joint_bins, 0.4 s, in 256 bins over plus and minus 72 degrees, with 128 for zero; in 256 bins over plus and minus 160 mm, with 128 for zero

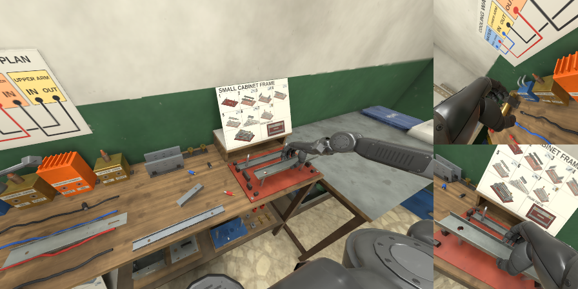R joints 67 104 -84 107 107 -32 -7, 363 -495 121, 5 20 -98, 100 4 6, 34, tips 15 20 124, 21 70 125, 4 69 125, -13 69 122, -28 68 110. L joints 73 68 -70 113 16 -98 77, 499 478 244, 22 49 -85, -62 -60 -51, 45, tips 15 -17 124, 21 -76 126, 4 -77 125, -12 -77 122, -28 -79 109. Torso joints 337. Base. Head -22 39. Camera 76 -34 589, 71 -29 -64, -38 -93 0

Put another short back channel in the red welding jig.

125 125 123 126 127 136 126 52 128 128 128 128 128 128 128 128 128 128 128 128 128 128 128 128 128 128 128 128 128 128 121 128 128 128 128 128 128 128 128 128 128 128 128 128 128 128 128 128 128 128 128 128
